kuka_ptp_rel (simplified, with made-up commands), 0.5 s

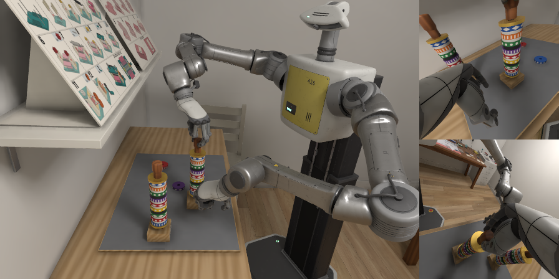R joints 91 49 -77 108 120 -55 -37, 550 1 1138, 0 -2 -100, -31 95 -2, 22, tips 15 31 134, 26 69 135, 6 69 135, -11 44 63. L joints 41 60 -56 122 64 -49 36, 548 140 964, -24 -25 -94, -79 61 4, 38, tips 13 -13 128, 16 -89 130, 7 -47 80, -11 -44 71. Torso joints 815. Base. Camera 883 816 1569, -38 -82 -44, -92 40 5

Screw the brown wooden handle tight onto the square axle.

R: PTP_REL {A1 8.35, A2 4.89, A3 -18.47, A4 16.32, A5 -48.67, A6 14.53, A7 77.19}
R: GRIP(6.9)
R: SET_thumb({thumb_x -0.9, thumb_y -0.2, thumb_z -0.1})
R: SET_ring({ring_x 0.0, ring_y 1.5, ring_z -0.8})
L: PTP_REL {A1 0.02, A2 -0.18, A3 -0.09, A4 -0.18, A5 -0.08, A6 -0.02, A7 -0.03}
L: GRIP(38.8)
SET_torso({t1 0.9})
